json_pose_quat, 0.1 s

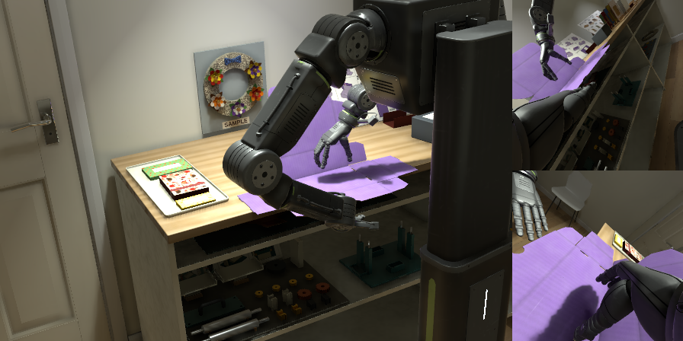R 412 -40 899, -1 0 -100, 22 97 -1, 78, tips 13 -8 104, 17 80 107, 3 84 105, -11 84 102, -23 83 88. L 181 103 794, 17 -15 -97, -72 65 -23, 26, tips 47 -87 63, 23 -122 80, 4 -128 87, -15 -121 82, -34 -105 70. Base. Camera -880 991 1597, 79 -47 -40, -53 -84 -7
{"right": {"position": [0.412, -0.040, 0.899], "rotation": [0.003, -0.112, -0.994, 0.002], "gripper": 0.078, "thumb": [0.013, -0.008, 0.104], "index": [0.017, 0.080, 0.107], "middle": [0.003, 0.084, 0.105], "ring": [-0.011, 0.084, 0.102], "little": [-0.023, 0.083, 0.088]}, "left": {"position": [0.181, 0.103, 0.794], "rotation": [0.047, -0.404, 0.908, -0.104], "gripper": 0.026, "thumb": [0.047, -0.087, 0.063], "index": [0.023, -0.122, 0.080], "middle": [0.004, -0.128, 0.087], "ring": [-0.015, -0.121, 0.082], "little": [-0.034, -0.105, 0.070]}, "base": [0.000, 0.000, 0.000]}

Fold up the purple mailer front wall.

{"right": {"position": [0.425, -0.009, 0.875], "rotation": [-0.001, -0.106, -0.994, 0.000], "gripper": 0.076, "thumb": [0.013, -0.008, 0.105], "index": [0.017, 0.083, 0.105], "middle": [0.003, 0.083, 0.105], "little": [-0.023, 0.087, 0.087]}, "left": {"position": [0.206, 0.101, 0.783], "rotation": [0.047, -0.404, 0.908, -0.103], "gripper": 0.024, "thumb": [0.046, -0.087, 0.062], "little": [-0.034, -0.104, 0.071]}}
